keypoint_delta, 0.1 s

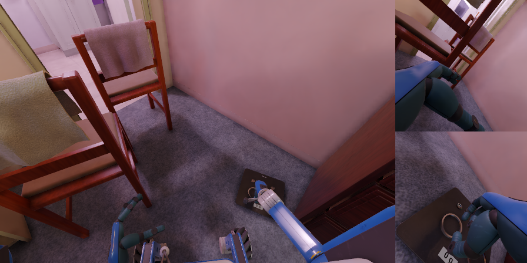R 295 863 343, 0 100 1, 28 -1 96, 16, tips 17 25 107, 17 69 108, 6 43 74. L -143 532 158, 71 14 69, 69 3 -72, 96, tips 15 12 123, 21 -106 124, 4 -106 125. Base. Head -5 48. Camera 931, 0 74 67, 100 0 0

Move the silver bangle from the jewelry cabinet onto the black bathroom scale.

R496489490496504483514496542t498478515i498529517m500500499 L500500500500500500500500500 B500500500 E501500
